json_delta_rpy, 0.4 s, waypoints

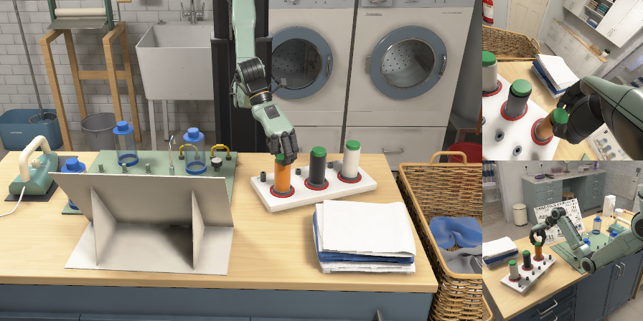R 709 77 1014, 0 8 -100, 92 38 3, 32, tips 19 30 148, 31 81 150, 8 81 148, -14 51 68. Camera 1926 -94 1725, -86 3 -51, 5 100 -2

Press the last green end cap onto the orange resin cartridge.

{"arm": {"position": {"x": -0.2, "y": 0.0, "z": -4.1}, "rotation": {"roll": -0.1, "pitch": 0.8, "yaw": -0.1}, "grip": 0.15, "thumb": {"thumb_x": 3.1, "thumb_y": 32.4, "thumb_z": -10.9}, "index": {"index_x": -2.7, "index_y": -17.2, "index_z": -4.9}, "middle": {"middle_x": -0.4, "middle_y": -14.1, "middle_z": -4.2}, "ring": {"ring_x": 0.0, "ring_y": 0.0, "ring_z": 0.1}}}
